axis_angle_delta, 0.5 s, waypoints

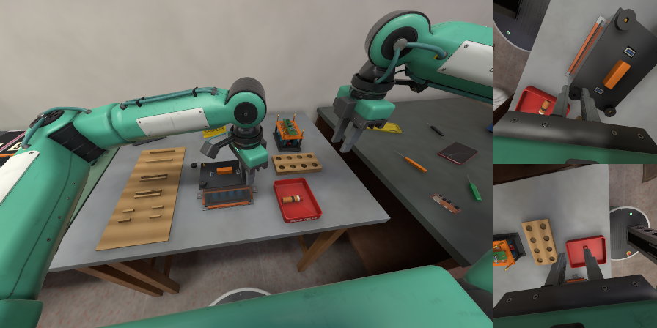R 429 -298 204, 0 0 -100, -100 0 0, 31. L 427 -57 116, 0 -1 -100, 94 34 0, 21. Base. Head -8 45. Camera 135 -14 458, 70 -10 -71, -14 -99 0

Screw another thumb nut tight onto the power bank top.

right position: 0.0 0.0 0.0; rotation: -1.00 -0.02 -0.02 0.1
left position: 0.0 0.0 0.0; rotation: 0.36 0.14 -0.92 0.3; gripper: 3.6
base: 0.0 0.0 0.0
head: 0.2 0.0
